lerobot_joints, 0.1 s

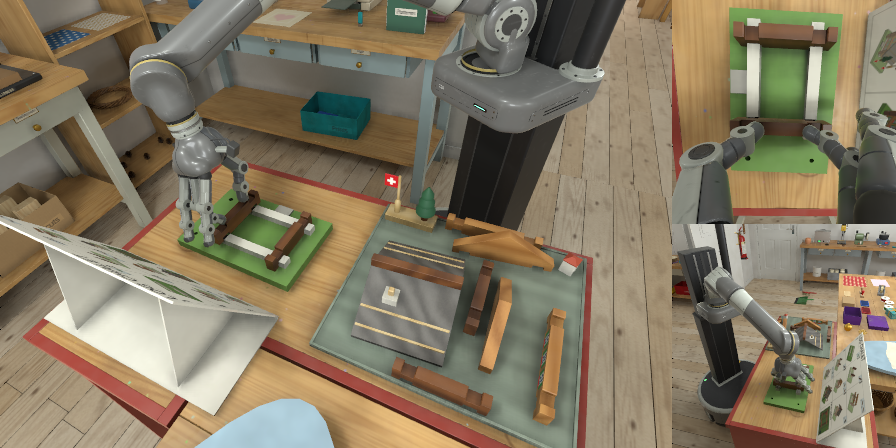R joints 24 62 33 61 -43 85 -54, 730 -41 87, -13 21 -97, 85 52 0, 52, tips 0 -39 175, 30 101 174, 0 36 178, -30 101 174. Torso joints 752. Camera 817 610 633, -32 -62 -71, -86 51 -5
{"j1.pos": 23.9, "j2.pos": 61.7, "j3.pos": 32.7, "j4.pos": 60.8, "j5.pos": -42.9, "j6.pos": 85.3, "j7.pos": -53.6, "grip.pos": 34, "thumb_x.pos": 0.0, "thumb_y.pos": -39.3, "thumb_z.pos": 175.4, "index_x.pos": 30.3, "index_y.pos": 101.4, "index_z.pos": 173.8, "middle_x.pos": 0.0, "middle_y.pos": 36.1, "middle_z.pos": 177.7, "ring_x.pos": -30.3, "ring_y.pos": 101.4, "ring_z.pos": 173.9, "t1.pos": 751.6}

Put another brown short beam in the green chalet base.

{"j1.pos": 23.9, "j2.pos": 62.1, "j3.pos": 32.6, "j4.pos": 61.1, "j5.pos": -42.7, "j6.pos": 84.5, "j7.pos": -53.3, "grip.pos": 25, "thumb_x.pos": 0.0, "thumb_y.pos": -29.8, "thumb_z.pos": 173.4, "index_x.pos": 30.3, "index_y.pos": 101.1, "index_z.pos": 174.0, "middle_x.pos": 0.0, "middle_y.pos": 20.7, "middle_z.pos": 173.6, "ring_x.pos": -30.3, "ring_y.pos": 101.1, "ring_z.pos": 174.1, "t1.pos": 751.6}
